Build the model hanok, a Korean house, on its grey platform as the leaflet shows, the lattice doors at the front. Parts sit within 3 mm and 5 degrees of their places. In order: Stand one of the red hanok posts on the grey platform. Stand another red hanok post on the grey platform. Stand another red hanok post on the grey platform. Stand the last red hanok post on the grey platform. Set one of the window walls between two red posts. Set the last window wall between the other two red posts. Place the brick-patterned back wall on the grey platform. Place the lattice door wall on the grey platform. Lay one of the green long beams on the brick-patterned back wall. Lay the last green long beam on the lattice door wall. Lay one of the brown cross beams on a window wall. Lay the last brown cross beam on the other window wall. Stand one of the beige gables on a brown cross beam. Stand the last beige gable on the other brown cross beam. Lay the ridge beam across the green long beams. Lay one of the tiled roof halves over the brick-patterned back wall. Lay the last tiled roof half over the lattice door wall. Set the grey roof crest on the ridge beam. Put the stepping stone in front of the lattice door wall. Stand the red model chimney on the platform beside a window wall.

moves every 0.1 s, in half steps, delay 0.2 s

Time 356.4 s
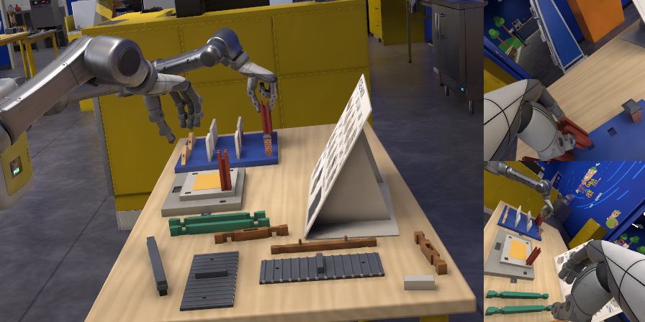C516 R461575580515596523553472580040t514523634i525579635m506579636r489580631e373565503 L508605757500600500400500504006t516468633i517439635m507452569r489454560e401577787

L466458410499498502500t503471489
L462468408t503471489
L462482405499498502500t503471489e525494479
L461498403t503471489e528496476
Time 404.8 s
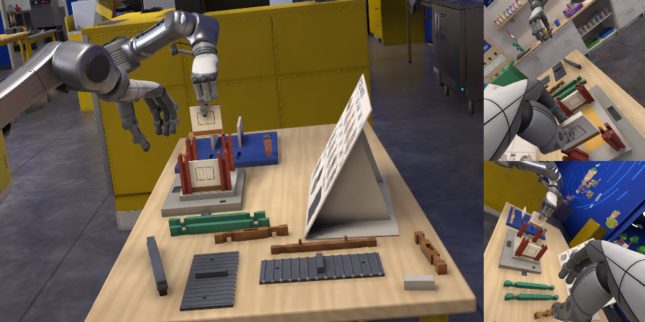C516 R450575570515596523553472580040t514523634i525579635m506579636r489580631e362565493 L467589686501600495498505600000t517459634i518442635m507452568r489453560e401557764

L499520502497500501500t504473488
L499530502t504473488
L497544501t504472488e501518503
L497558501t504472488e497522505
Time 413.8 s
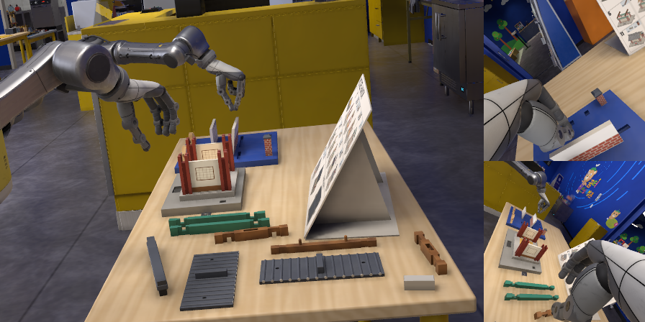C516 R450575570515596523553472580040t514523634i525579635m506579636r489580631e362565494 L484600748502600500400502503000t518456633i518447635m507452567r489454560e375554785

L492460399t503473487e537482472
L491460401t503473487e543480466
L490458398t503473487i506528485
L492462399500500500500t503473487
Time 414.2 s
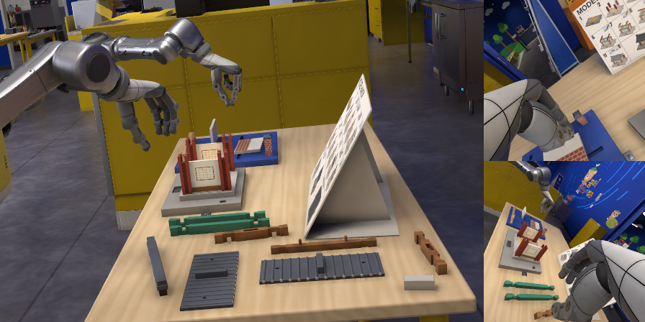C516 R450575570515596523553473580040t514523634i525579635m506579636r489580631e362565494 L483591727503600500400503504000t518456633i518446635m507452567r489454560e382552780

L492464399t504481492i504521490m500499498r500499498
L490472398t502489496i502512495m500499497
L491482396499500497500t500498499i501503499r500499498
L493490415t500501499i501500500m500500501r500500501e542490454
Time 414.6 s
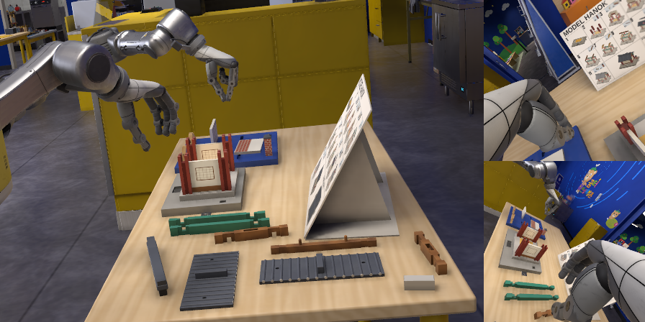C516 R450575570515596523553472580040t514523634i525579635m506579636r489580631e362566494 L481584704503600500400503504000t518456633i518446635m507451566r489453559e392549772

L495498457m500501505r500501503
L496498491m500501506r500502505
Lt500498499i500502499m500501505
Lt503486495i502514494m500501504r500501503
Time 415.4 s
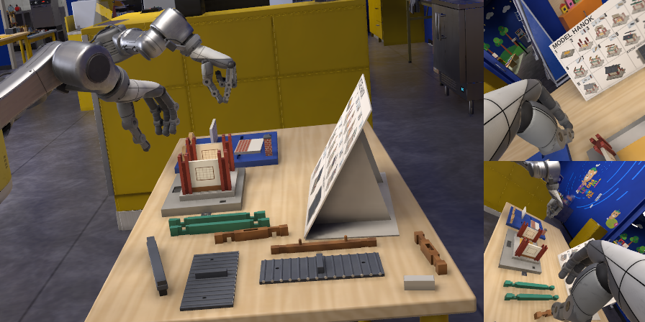C516 R450575570515596523553472580040t514523634i525579635m506579636r489580631e362565493 L480582690504600500400504504000t517460633i519445636m507453577r489456568e400547763

L508510558493502501500t498510500i498487500
L513536583490502502500t499510500i499489500
L514548598490502502500t498510500i499489500
L513550600490504502500t498510500i499489500
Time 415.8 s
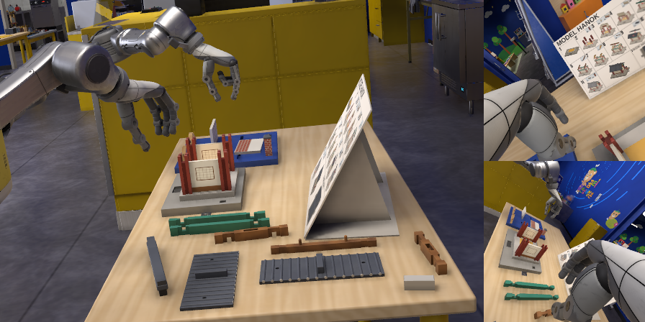C516 R450575570515596523553472580040t514523634i525579635m506579636r489580631e362565493 L482583699504600497400504505016t515472633i517427636m507453580r489457571e397547767

L514550598490504502500t498510500i500489500e459526539
L514550598490502502500t498510500i500489500e463518532
L515550596490502502500t498511500i500489500
L515550596490502502500t498511500i500490500
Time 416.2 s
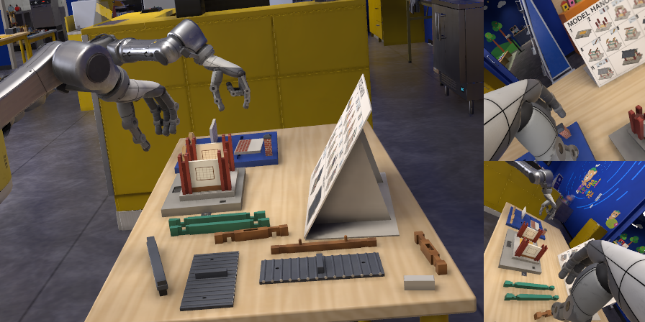C516 R450575570515596523553472580040t514523634i525579635m506579636r489580631e362565493 L486594719501599490400502507035t513484633i516413636m507453580r489457572e387554777

L514550598490502502500t498511500i500490499
L514548598490502502500t498510500i500490500
L515548596490502502500t498510500i500490499
L514552593490502502500t498509500i500492499
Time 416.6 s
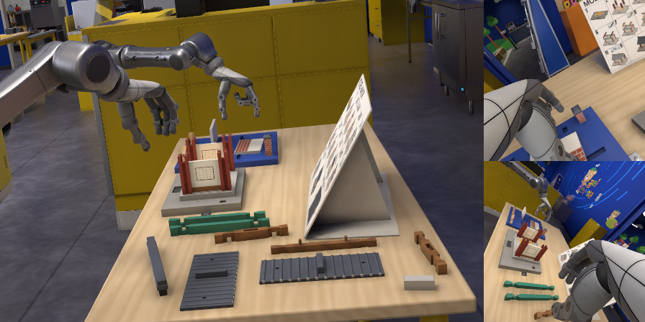C516 R450575570515596523553472580040t514523634i525579635m506579636r489580631e362565493 L489605739499598482400501509055t511498634i516400636m507453580r489457572e381558782

L514554586493502501500
L511554574495502502500
L506546544
L501536516498500499500
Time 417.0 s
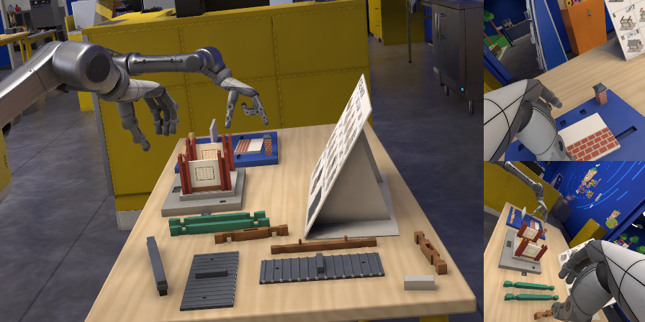C516 R450575570515596523553472580040t514523634i525579635m506579636r489580631e362565493 L493617759497597475401500511071t509509633i516390635m507453580r489457572e381565783

L498516504
Le506496497
hold
hold
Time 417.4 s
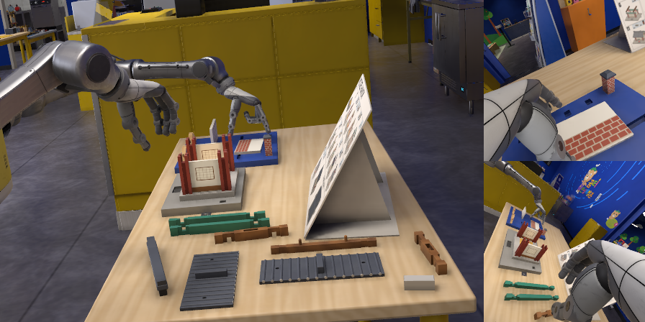C516 R450575570515596523553472580040t514523634i525579635m506579636r489580631e362565493 L493624763497596474401500511071t509509633i516389635m507453580r489457572e382569783

hold
L498506499
L496516498
L496528498500498500500
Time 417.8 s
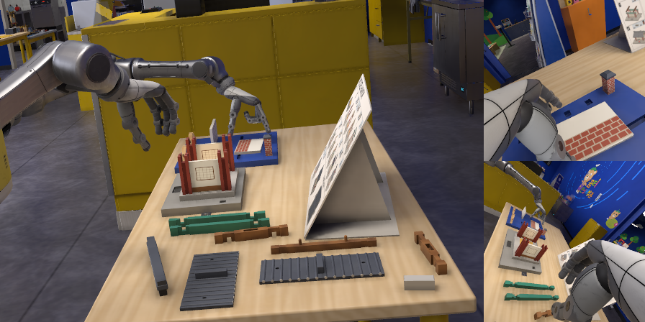C516 R450575570515596523553472580040t514523634i525579635m506579636r489580631e362565493 L493623762497596474401500511071t509509633i516389635m506453580r489457572e382568783

L498534499
L498530499
L498520499
L498510499
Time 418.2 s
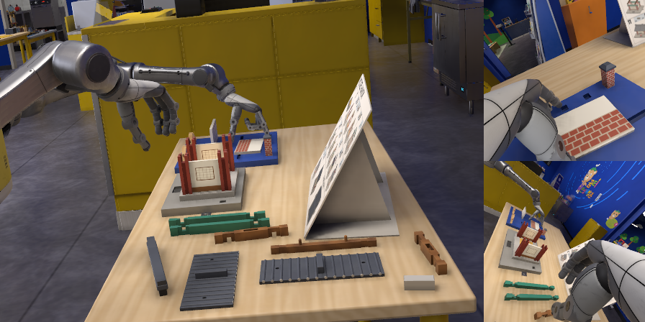C516 R450575570515596523553472580040t514523634i525579635m506579636r489580631e362565493 L493630762497596474401500510071t509509633i516389635m506453580r489457572e382571783

hold
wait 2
Lt501496501i501506501
Lt501494501i500508501
Lt501494500
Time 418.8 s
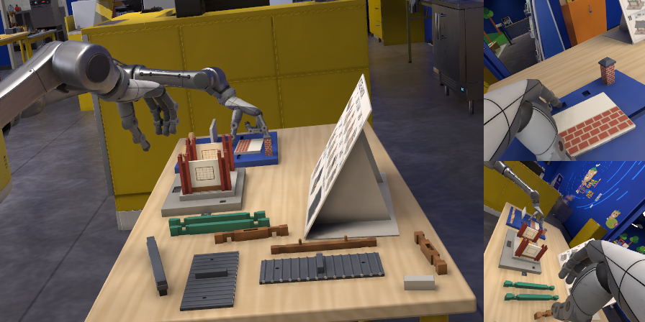C516 R450575570515596523553472580040t514523634i525579635m506579636r489580631e362565493 L493632762497596474401500510071t509509633i516389635m507453580r489457572e382572783

Li500505500
Lt501494500i500505500
Lt501492501
Lt501492501i500505500
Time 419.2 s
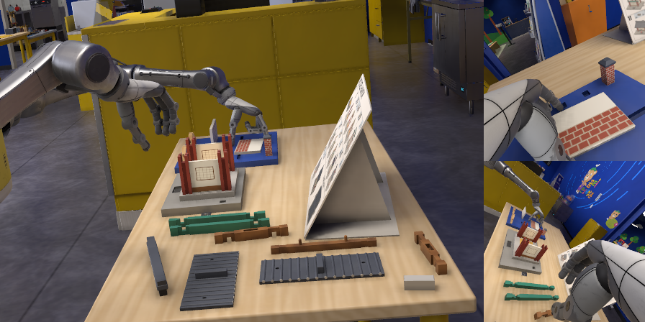C516 R450575570515596523553472580040t514523634i525579635m506579636r489580631e362565493 L493632762497597474401500510065t509506633i516397635m506453580r489457572e382572783

Lt501492501i500505500
Li500505500
Lt501493501i500506500
Lt501493500i500506500
Li500506500
Lt501493500i500506500
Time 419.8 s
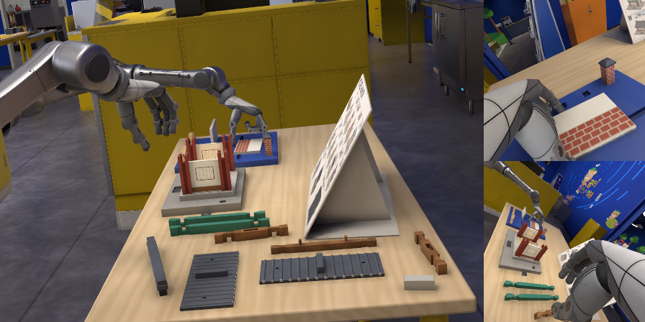C516 R450575570515596523553472580040t514523634i525579635m506579636r489580631e362565494 L493631762497597474401500510057t510502633i516404635m507453580r489457572e382572782

Lt500493501i500506500m500500499
L498504499t501484501i501516500m500500497r500500497
Lt501474500i502525498m500500496
Lt501471499i502526497r500500497
Lt501471499m500500497r500500497
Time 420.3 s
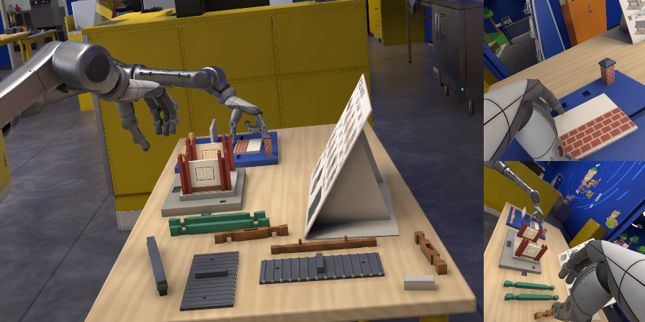C516 R450575570515596523553472580040t514523634i525579635m506579636r489580631e362565494 L493631762497597474401500510052t510499634i516409635m507453579r489457570e382572782

Lt501471499m500500497r500500497
Lt501471499m500500497r500500497
Lt501471499m500500497r500499497
Lt501471499m500500497r500499497
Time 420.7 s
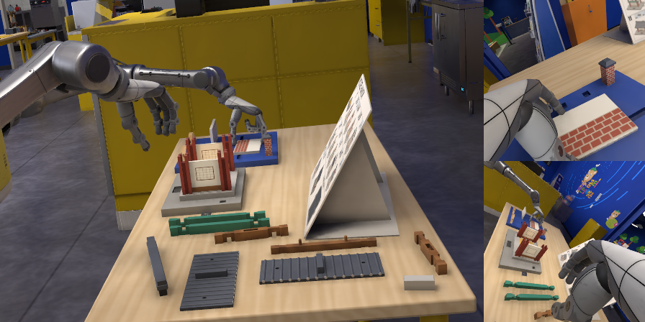C516 R450575570515596523553472580040t514523634i525579635m506579636r489580631e362565494 L493631762497597474401500510051t511499634i516409636m507453574r489457566e382572782

Lt501471499m500500497r500499497
Lt501471499m500500497r500499497
Lt501471499m500499497
Lt501471499r500499498
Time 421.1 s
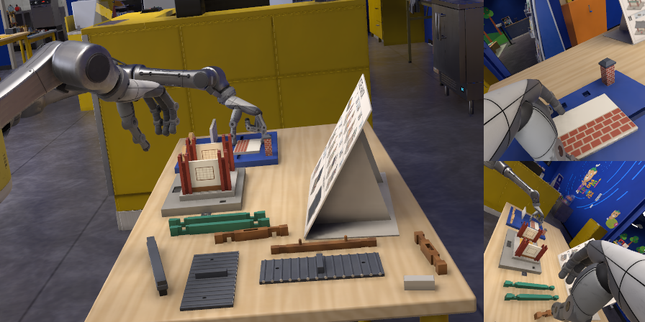C516 R450575570515596523553472580040t514523634i525579635m506579636r489580631e362565494 L493631762497597474401500510051t511499634i516409636m507453571r489455562e382572782

Lt501471499r500499499
Lt501471499
L497500501t501471499r500499500
L497492501t501471499
L498480499t501472499
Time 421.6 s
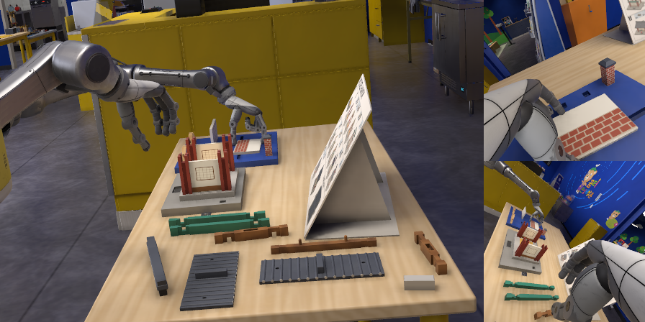C516 R450575570515596523553472580040t514523634i525579635m506579636r489580631e362565494 L493631762497597474401500510052t511498634i516409636m507452568r489454560e382572782

L498470499t501477499i502522497
L498466499t501480496i501517496
L497466501t500484496i501514497
L498476499t499507501i498490503m500500503r500501503
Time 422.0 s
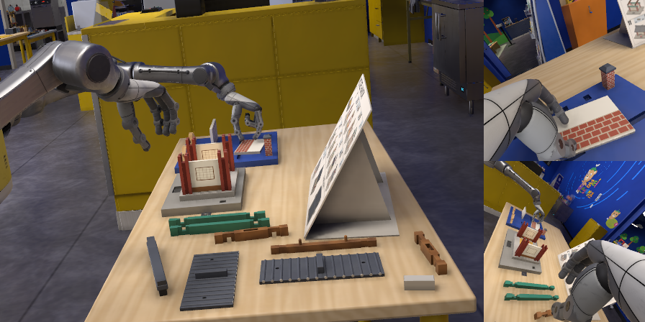C516 R450575570515596523553472580040t514523634i525579635m506579636r489580631e362565493 L493627762497597474401500510015t515473633i518432633m507452568r489453560e382570783

Lt498511503i498487505m500501512r500503511
Lt498508503i498491504
L498498499t500497501i499502501
Lt501494500i500506500
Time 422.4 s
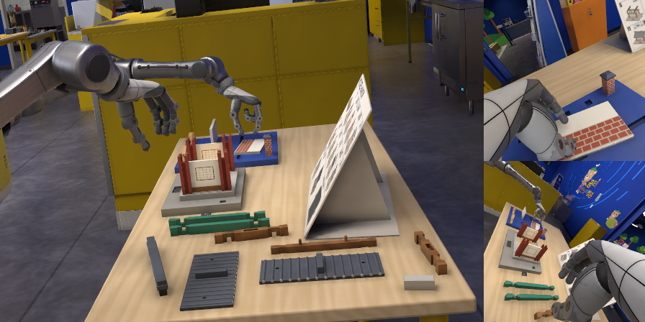C516 R450575570515596523553472580040t514523634i525579635m506579636r489580631e362565493 L493623762497596474401500510017t515474634i517428635m507453575r489456567e382569783

Lt501493500i500506500
Li501506500
Lt501496500i501506500
Lt501496500i501507500
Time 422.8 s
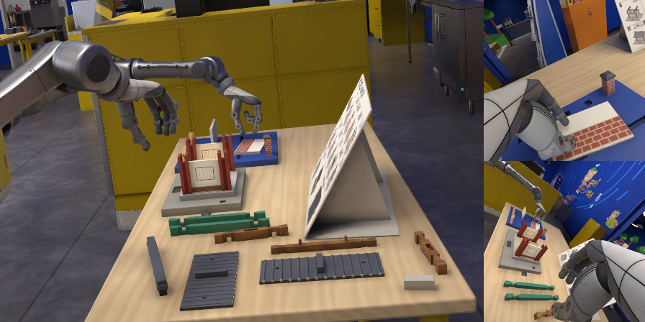C516 R450575570515596523553472580040t514523634i525579635m506579636r489580631e362565493 L493623762497596474401500510007t516467634i517434636m507453580r489456571e382569783

Lt501496500i501506500
Lt501496500i501506499
Lt500496500
Lt501496500
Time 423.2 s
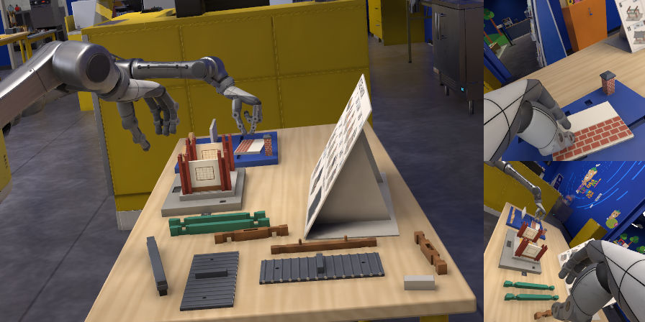C516 R450575570515596523553472580040t514523634i525579635m506579636r489580631e362565493 L493623762497596474401500510000t516462634i518442636m507453580r489456571e382569783

Lt501496500
Lt501496500
Lt501495500
Lt500495498i500505498
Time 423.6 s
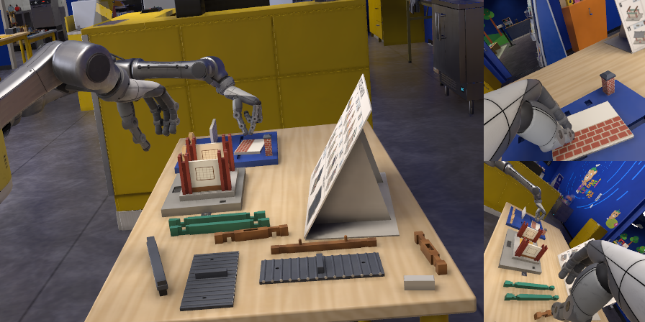C516 R450575570515596523553472580040t514523634i525579635m506579636r489580631e362565493 L493623762497596474401500510000t517459634i518444635m507453580r489456571e382569783

Lt501493497i501507497m500500499r500500499
L497500494505502498500t499502499i500498500
L498502487510502498500t498514500i499484501m500500501r501500500
L499502481510504498500t497520500i498478500m500500501r500500501
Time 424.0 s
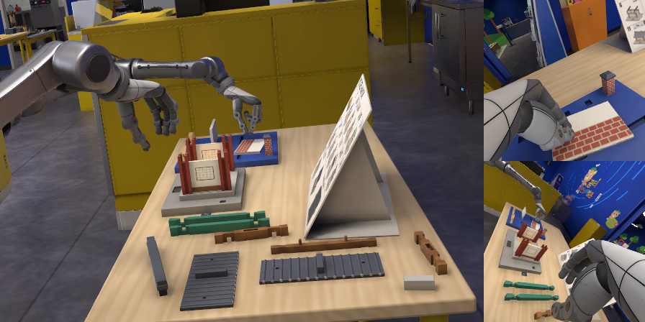C516 R450575570515596523553472580040t514523634i525579635m506579636r489580631e362565493 L493623762497597474401500510000t517457634i518445635m507453580r489456571e382569783

L499500481513504498500i498481500
L497502480513504498500
L499502481513504498500
L499502481513504498500i500499500
